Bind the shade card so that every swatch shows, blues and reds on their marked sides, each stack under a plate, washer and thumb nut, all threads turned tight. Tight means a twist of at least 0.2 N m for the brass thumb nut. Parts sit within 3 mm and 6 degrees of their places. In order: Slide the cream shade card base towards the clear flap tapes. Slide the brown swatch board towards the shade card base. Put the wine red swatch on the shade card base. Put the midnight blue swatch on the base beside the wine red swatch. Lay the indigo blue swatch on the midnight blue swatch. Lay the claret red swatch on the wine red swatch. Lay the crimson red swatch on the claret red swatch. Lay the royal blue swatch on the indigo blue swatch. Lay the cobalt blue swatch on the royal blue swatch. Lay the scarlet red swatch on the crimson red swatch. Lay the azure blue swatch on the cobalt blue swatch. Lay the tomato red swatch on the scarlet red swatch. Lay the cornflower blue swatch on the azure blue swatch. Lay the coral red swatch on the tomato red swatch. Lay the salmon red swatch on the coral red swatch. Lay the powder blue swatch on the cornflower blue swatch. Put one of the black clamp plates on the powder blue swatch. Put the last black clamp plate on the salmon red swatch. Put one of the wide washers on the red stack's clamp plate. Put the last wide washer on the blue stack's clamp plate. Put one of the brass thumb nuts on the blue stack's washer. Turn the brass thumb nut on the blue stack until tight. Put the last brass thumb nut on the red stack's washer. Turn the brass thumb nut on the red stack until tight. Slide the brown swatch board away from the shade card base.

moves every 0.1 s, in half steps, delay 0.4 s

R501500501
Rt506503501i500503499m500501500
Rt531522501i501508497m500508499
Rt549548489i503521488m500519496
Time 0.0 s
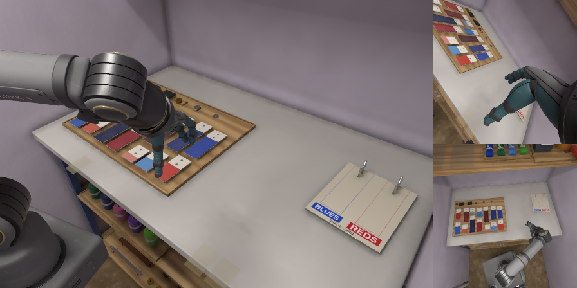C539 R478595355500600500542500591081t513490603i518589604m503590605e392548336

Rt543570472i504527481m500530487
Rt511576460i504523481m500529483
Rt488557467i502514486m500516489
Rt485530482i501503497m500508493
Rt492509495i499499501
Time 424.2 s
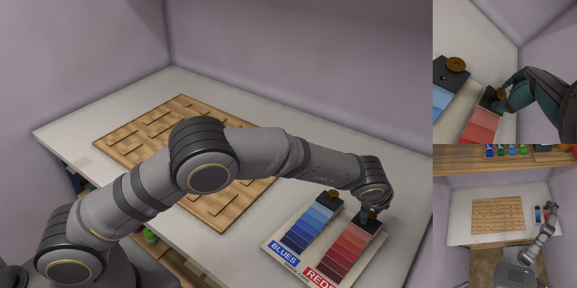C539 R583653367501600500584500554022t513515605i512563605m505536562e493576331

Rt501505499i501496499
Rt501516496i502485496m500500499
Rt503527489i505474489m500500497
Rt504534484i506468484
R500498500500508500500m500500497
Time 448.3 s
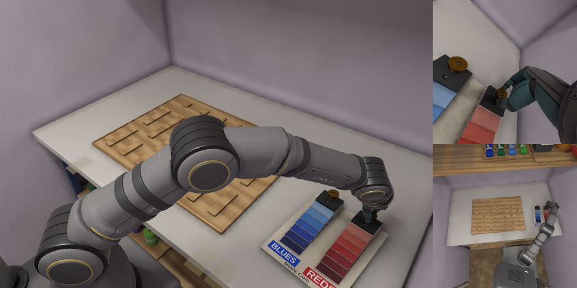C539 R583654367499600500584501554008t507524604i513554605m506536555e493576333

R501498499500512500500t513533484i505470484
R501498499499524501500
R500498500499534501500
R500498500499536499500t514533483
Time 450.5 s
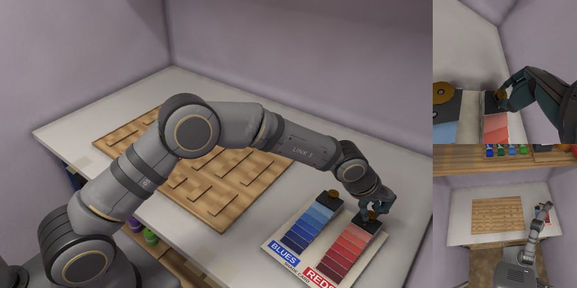C539 R583654367500600500599500511008t505524603i515554605m506537553e486575349

Rt500499500i500501500
Rt501499500i500502500
Rt502498500i500502500
Rt501497500i500501500
Rt504491500i499508500m500499503
Rt505493501i498510500m500500505
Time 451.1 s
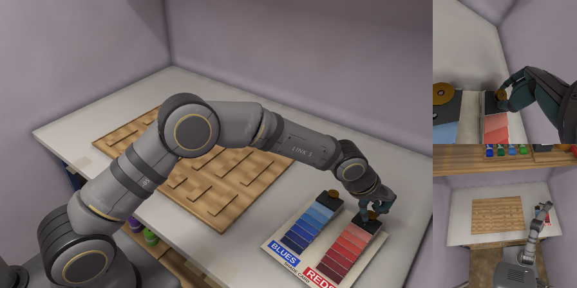C539 R583653367500600500600500510012t504523603i515556605m506537553e486576350

Rt506495501i498508500
Ri498501500m499500505
R500494500t503500500i499497500m499500505
R500482500
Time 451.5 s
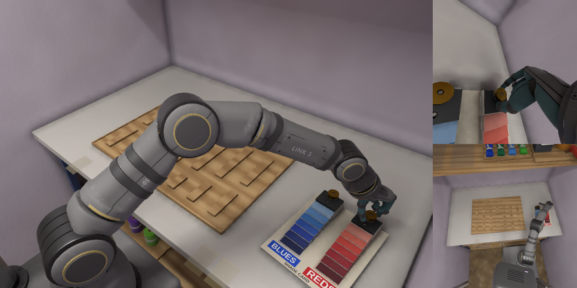C539 R583653367500600500600500509019t507517603i515561605m506537554e486576350

R500468500
R500458500m500500501
R500462500
hold
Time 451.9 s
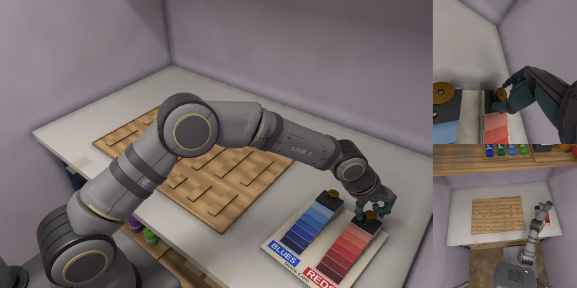C539 R583653367500600500600500509023t512515604i513564605m505537561e486576350

R500488500
hold
hold
hold
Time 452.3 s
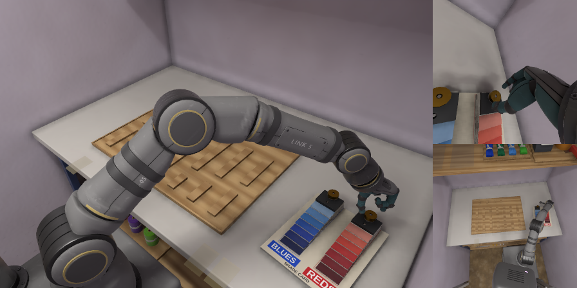C539 R583648367500600500600500509023t512515604i513563605m505537562e485574349

R483500511500492500500t501497500i500503500
R462500527501484501500t501491500i500509500
R434500547504472501500t500487500i500514500
R411500564504462501500i500511500
R396502574506454503500t500493500
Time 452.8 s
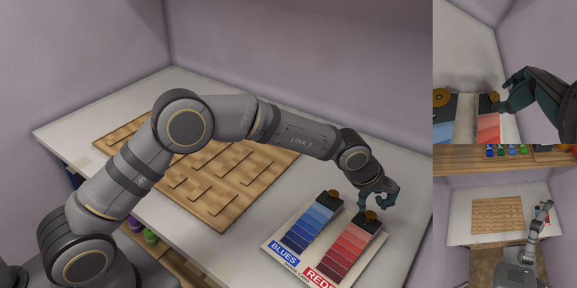C539 R583647367500600500600500509023t512515604i513563605m505537562e484573349

R386502581506450503500
R382502583507450504500
R380502584507448504500
R380506584507448504500
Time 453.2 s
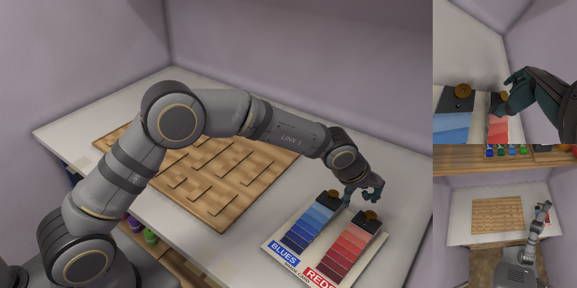C539 R575647373500600501598500521040t512504604i513576606m505537562e480568347

R383512584507448504500
R391528578506450506500
R404542568504454504500
R431554550504464504500
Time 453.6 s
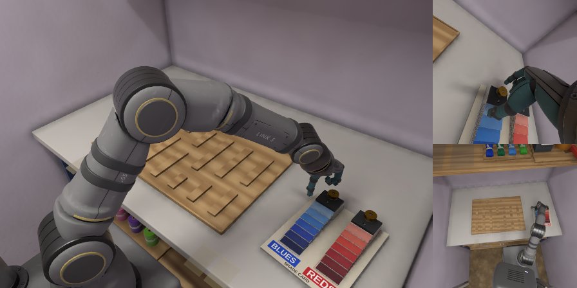C539 R557647385498600504589500546044t513501604i513577605m505537562e474561342

R455560531503474503500
R479550516503486503500
R492538506
R497522503
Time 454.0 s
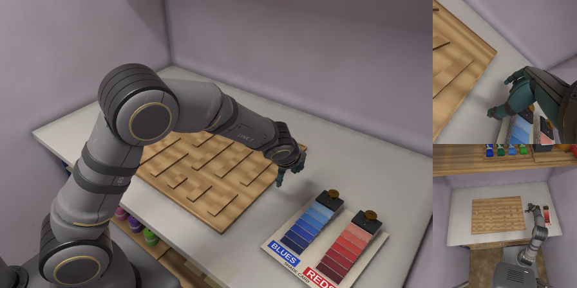C539 R539651398494600506573500568044t513501604i513577605m505537562e473559337

hold
hold
hold
hold
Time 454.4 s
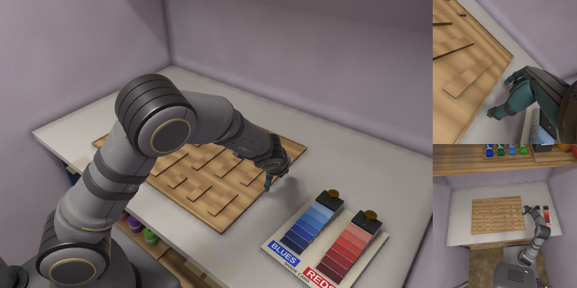C539 R534659402492599507565500576044t513501604i513577605m505537562e479562336

R501508499
R501518499
R501524499
R500524500
R496516504
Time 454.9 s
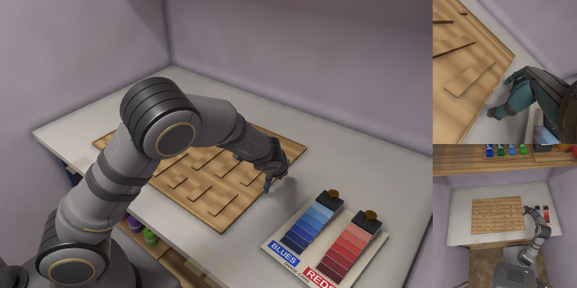C539 R533661402492599507565500576044t513501604i513577605m505537562e480563336

R492508509
R482502516
R475500520
R468500527
